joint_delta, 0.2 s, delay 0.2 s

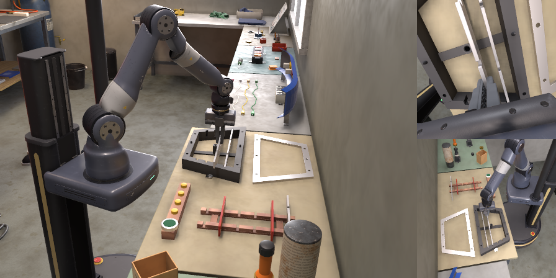R joints -55 39 91 1 49 128, 310 370 882, 0 2 -100, 96 28 0, 5. Torso joints 486. Camera 864 -978 1579, -37 82 -43, 91 42 2

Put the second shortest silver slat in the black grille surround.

R404539444502512594495
